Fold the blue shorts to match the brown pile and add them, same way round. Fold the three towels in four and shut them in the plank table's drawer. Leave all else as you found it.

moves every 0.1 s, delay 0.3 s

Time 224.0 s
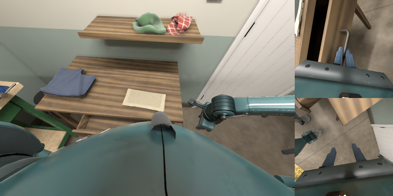C555 R567633303507598516540483590050e625544270 L451682288544561566494575434010e388586262 E506554

L496501468
L496501471
L497501473
L497501478
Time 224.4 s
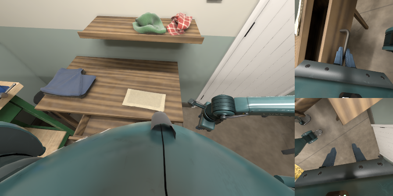C555 R567633303507598516540483590050e625544270 L450682278544561566494575435010e387587258 E506554

L498501484
hold
hold
L500500500500500500500
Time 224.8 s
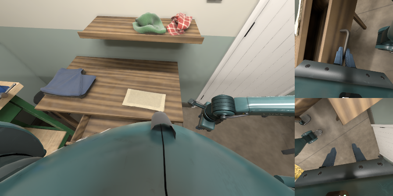C555 R567633303507598516540483590050e625544270 L450682272544561566494575435010e387588256 E506554

hold
hold
hold
L500500499500500500520
hold
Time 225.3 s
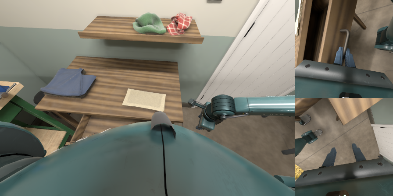C555 R567633303507598516540483590050e625544270 L450682272544561566494575435010e387588256 E506554

hold
L500500500
L499500499
L494494489499500500500
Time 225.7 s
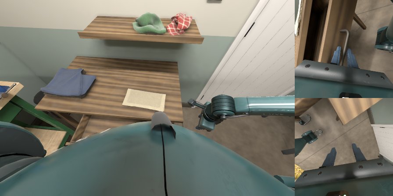C555 R567633303507598516540483590050e625544270 L450682272544561566494575435029e387588256 E506554

L488487477498500500503
L486483478497499500500
L488481488495497501500
L489480498493495502500
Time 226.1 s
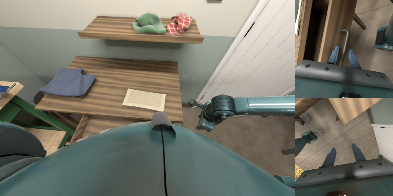C555 R567633303507598516540483590050e625544270 L448680269544562565493575434031e385585254 E506554

L489479502491493503504
L490479503489492503500
L491478504488491503503
L492480506488491504500
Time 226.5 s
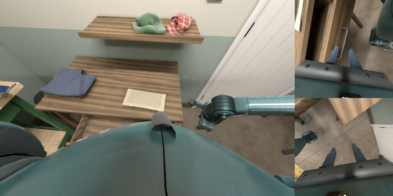C555 R567633303507598516540483590050e625544270 L443672265539568562496569428036e378576253 E506554

L494482506488491504500
L496486506488490503500
L498490506489488502505
L499493508489486502500
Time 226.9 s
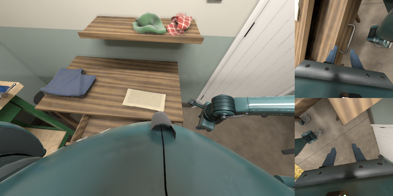C555 R567633303507598516540483590050e625544270 L439663267527580554503555417040e374566254 E506554

L499494511489485503500
L499495513490485503500
L499496513490485503505
L500496515489484502500e504501515
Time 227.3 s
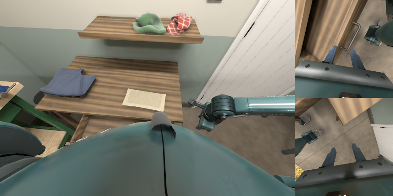C555 R567633303507598516540483590050e625544270 L438659270515589543517541410045e373563255 E506554

L500496517489484502500
L500497517489484503500
L500497516489484503505
L500496516489484502500
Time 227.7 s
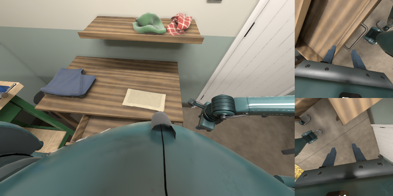C555 R567633303507598516540483590050e625544270 L438657276503595532537528411050e374563261 E506554

L501495516489484502503
L501495516491484502500
L502495515492484501500
L504494514493483500500
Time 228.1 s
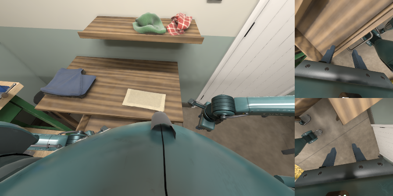C555 R567633303507598516540483590050e625544270 L438655283495599516556516419058e377565267 E506554

L506493515495483499505
L508493514496483499500
L509494514495484499500
L510494513495485499500
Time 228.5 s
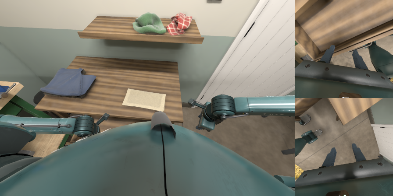C555 R567633303507598516540483590050e625544270 L440653289491600503574508433062e379566271 E506554

L510494513496485500504
L511494512496486500500
L511494511496487499500
L510494511497487499500
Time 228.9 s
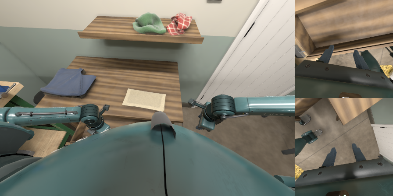C555 R567633303507598516540483590050e625544270 L443650295493600495588504452066e382567276 E506554

L510494510497488499503
L509495509497489500500
L508496508497491500500e506500509
L505497506498494500500
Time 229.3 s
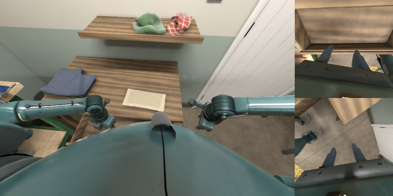C555 R567633303507598516540483590050e625544270 L448648300496599489595501470070e385569279 E506554

L502499503
hold
hold
L497508497502499499500
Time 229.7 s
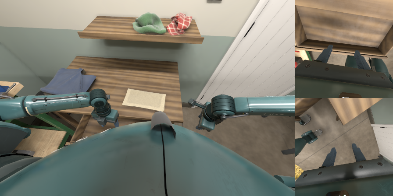C555 R567633303507598516540483590050e625544270 L451646303497599485598500482070e387569282 E506554

L493517495503498499500
L489524494504497499500
L488526494506497499500
L487529492506497499500
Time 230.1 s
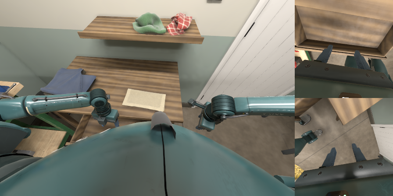C555 R567633303507598516540483590050e625544270 L450648302498599486598499482070e386570280 E506554

L486530491506497500500
L485531490506496500500
L486530490506497499500
L486528489
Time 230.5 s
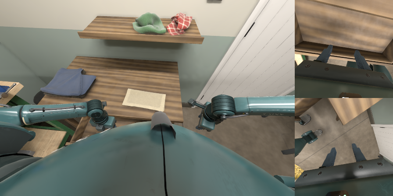C555 R567633303507598516540483590050e625544270 L445660299500600494599499487070e384572274 E506554

L487526488
L488523489
L490518491
L494510495
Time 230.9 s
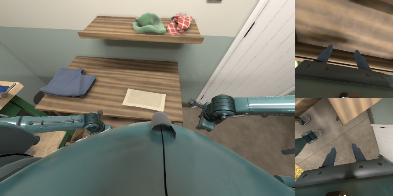C555 R567633303507598516540483590050e625544270 L439672295500600500599500490070e383574270 E506554

hold
hold
hold
L500500499
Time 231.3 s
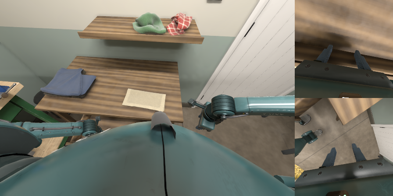C555 R567633303507598516540483590050e625544270 L435679292500600500599500490070e383576268 E506554

L500500496
L500500494500499500500
L500500494
L499500495e499497501
L499500494
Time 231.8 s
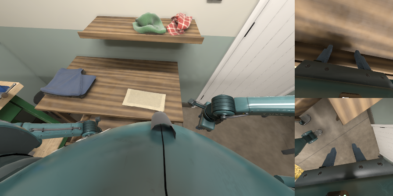C555 R567633303507598516540483590050e625544270 L435679290500600500599500490070e383576268 E506554

L499500494
L500500493
L499500493
L499500490
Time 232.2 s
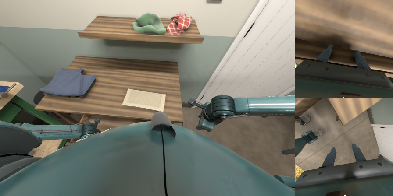C555 R567633303507598516540483590050e625544270 L435679288500600500600500490070e382575267 E506554

L499500488
L499500486
L499500486
L499500484
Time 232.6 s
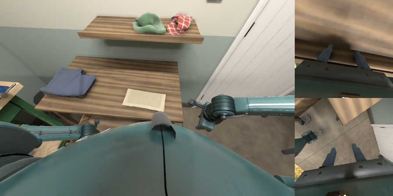C555 R567633303507598516540483590050e625544270 L435679287501600501600500490070e382575266 E506554

L498500481
L500500500500500500500
L500500499498500500500
hold
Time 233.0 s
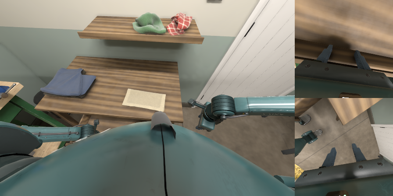C555 R567633303507598516540483590050e625544270 L435679287501600503600500490070e381575266 E506554

hold
hold
hold
hold
L500501501499500501500 B499500500
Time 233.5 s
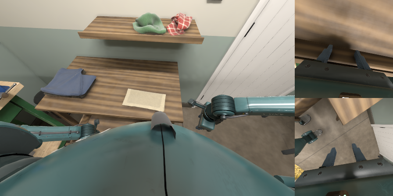C555 R567633303507598516540483590050e625544270 L435679287501600501599499490070e382575267 E506554

L500501503 B497500500
L500500507 B493500500
L500499510 B490500499
L501499512 B487499499
L501500513 B486499499
L501500513 B486499500
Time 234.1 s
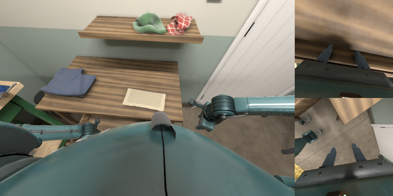C555 R567633303507598516540483590050e625544270 L435679290500600500600500490070e383575268 E506554

L501500512 B488500500
L501500509 B490500500
L500500506 B492500500
L500500503500500500500 B495500500
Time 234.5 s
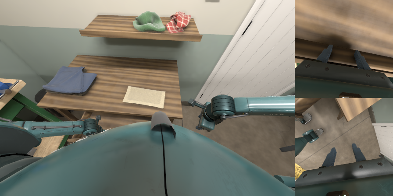C555 R567633303507598516540483590050e624544269 L435679295500600500600500490070e384576269 E506554

hold
hold
hold
hold
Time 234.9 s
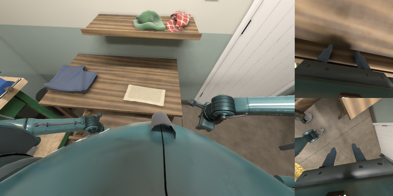C555 R567633303507598516540483590050e625544270 L435679298500600500600500490070e384576271 E506554

hold
L500500499
L500500497
L499500494
L499500492
L499500489
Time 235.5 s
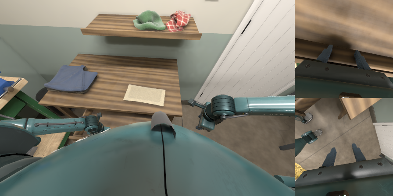C555 R567633303507598516540483590050e625544270 L435679297500600500600500490070e384576271 E506554

L498500487
L498500487
L498500489
hold
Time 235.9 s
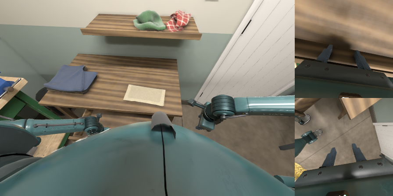C555 R567633303507598516540483590050e625544270 L435679296500600501600500490070e384576270 E506554

hold
hold
L500488498
L501476504
L505467511499500500500
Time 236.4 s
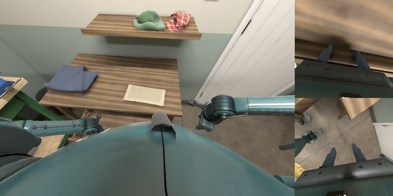C555 R567633303507598516540483590050e625544270 L435679295500600501600500490070e384576269 E506554

L507466518
L513464521
L517462523
L524462524
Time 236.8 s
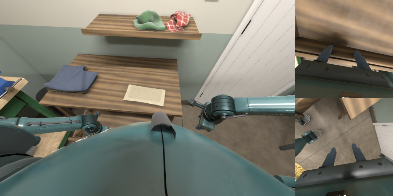C555 R567633303507598516540483590050e625544270 L437669298500600499600500490070e381571271 E506554

L528464527
L531468529e518501528
L531473531500501500500
L532478533500502500500
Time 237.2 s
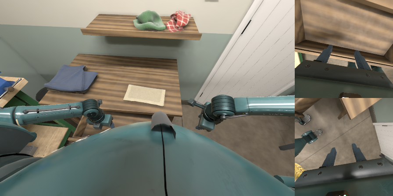C555 R567633303507598516540483590050e625544270 L445653308500600499600500490070e384570277 E506554

L533481534500503500500
L534483535500503500500
L534484536500503500500
L534487536500503500500
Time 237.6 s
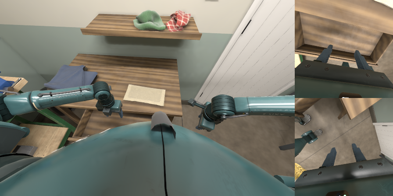C555 R567633303507598516540483590050e625544270 L458642321500600499599500489070e395571290 E506554

L533490535
L532492533501502500500
L530494531501502500500
L527497528501502500500e534494516
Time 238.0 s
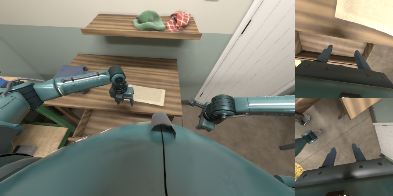C555 R567633303507598516540483590050e625544270 L472636336500600499599500484070e410572301 E506554

L523498525501502500500
L513499515
L505500505
hold
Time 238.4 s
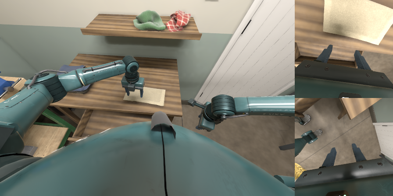C555 R567633303507598516540483590050e625544270 L485634349500600499598500482070e425570308 E506554

hold
hold
R500505500e500505500 L499505500e499505500
R500513500e500514500 L499514500e499514500
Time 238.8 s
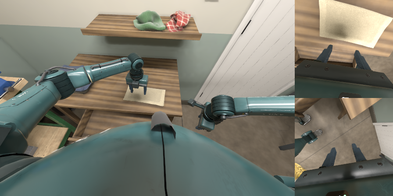C555 R567633303507598516540483590050e625544270 L487634352500600500598500481070e427570309 E506554

R500521500e500521500 L500522500e500521500
R500525500e500524500 L500525500e501524500
R500526500e499524501 L500525500e501524499
R500523500e500522500 L500523500e500522500
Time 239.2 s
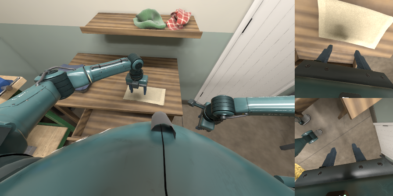C555 R567633303507598516540483590050e625544270 L487634352500600500598500481070e427570309 E506554

R500516500e501519499 L501516500e499519501
L500507500
hold
hold
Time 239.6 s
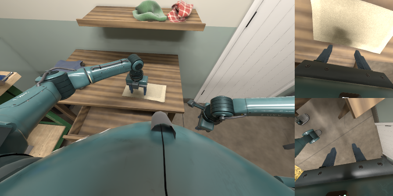C555 R567634303507598516540483590050e624544270 L487634351500600500598500481070e427570309 E506554

hold
hold
R500501500 L506501507
L511503514500500500497
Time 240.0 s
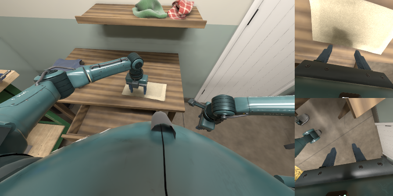C555 R567633303507598516540483590050e625544270 L487633352500600500598500481070e426570309 E506554

L514505520
L514508521
L513510520
L512512518
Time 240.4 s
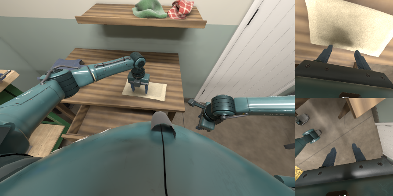C555 R567633303507598516540483590050e625544270 L490635356500600499598500481067e433570310 E506554

L509514515
L506515511
L503510506
hold
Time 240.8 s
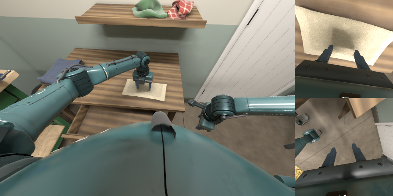C555 R567633303507598516540483590050e625544270 L495640364500600499598500481067e445570311 E506554

hold
hold
L500501500
L500503500
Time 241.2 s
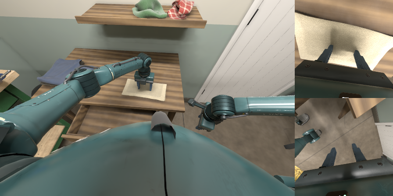C555 R567633303507598516540483590050e625544270 L496642366500600499598500481067e448571311 E506554

L500504500
L500504500
L500504500
L500504500500500500497
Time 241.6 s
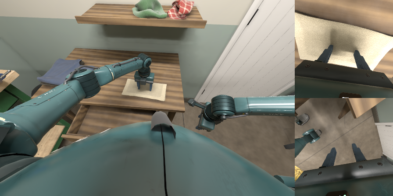C555 R567633303507598516540483590050e625544270 L496643366500600499598500481067e449571311 E506554

L500504500
hold
L500503500500500500492
L500504500
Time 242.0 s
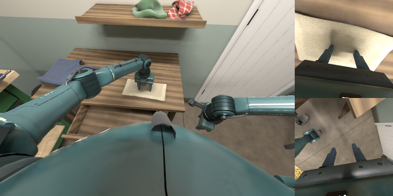C555 R567633303507598516540483590050e625544270 L496644366500600500598500481064e449571311 E506554

hold
hold
L500504500500500500494
hold
hold
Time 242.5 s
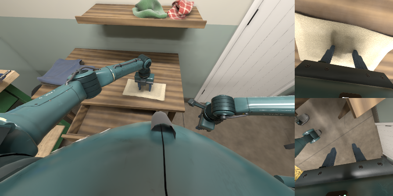C555 R567633303507598516540483590050e625544270 L496644366500600500598500481056e450571311 E506554

hold
L499504499500500500492
hold
L499504499499500500503
hold
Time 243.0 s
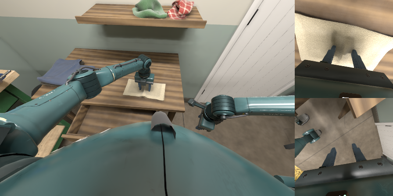C555 R567633303507598516540483590050e625544270 L496644366500600500598500481046e449571311 E506554

L499504500500500500490
L499504500500500500490
L499504499500500500490
L500504499
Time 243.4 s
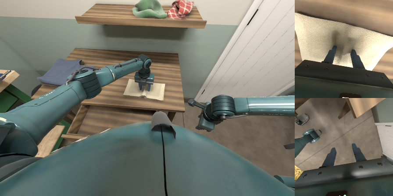C555 R567633303507598516540483590050e625544270 L496644366500600500598500481046e449571311 E506554

L500504499499500500503
hold
L499504499500500500490
L499504499500500500490
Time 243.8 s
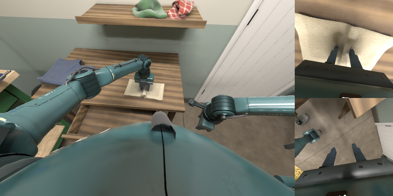C555 R567633303507598516540483590050e625544270 L496644366500600500598500481039e449571311 E506554

hold
L500504500499500500503
L500504500500500500495
L499504499500500500490
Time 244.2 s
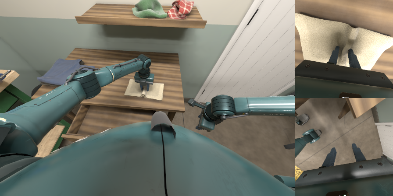C555 R567633303507598516540483590050e625544270 L496644366500600500598500481029e449571311 E506554

L499504499500500500496
L500504499499500500503
L500505499499500500496
hold
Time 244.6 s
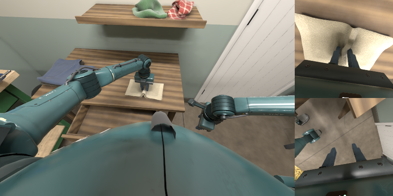C555 R567633303507598516540483590050e625544270 L496644366500600500598500481022e449571310 E506554

L499504499
hold
L500504499500500500490
L500504499500500500490
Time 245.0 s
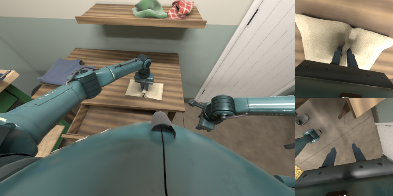C555 R567633303507598516540483590050e625544270 L496644366500600499598499481020e449571311 E506554

L499504499500500501493
hold
L499505499499500500497
hold
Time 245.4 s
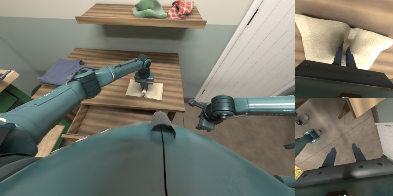C555 R567633303507598516540483590050e625544270 L496644366500600500598500481011e449571311 E506554

L499505499500500500495
L499504499
hold
hold
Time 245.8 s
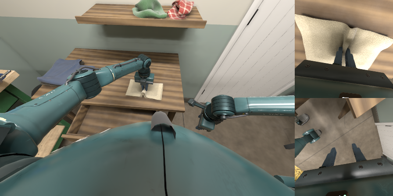C555 R567633303507598516540483590050e625544270 L496644366500600499598500481011e449571311 E506554

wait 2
L499494500
L499487499
L498482498
L497479498
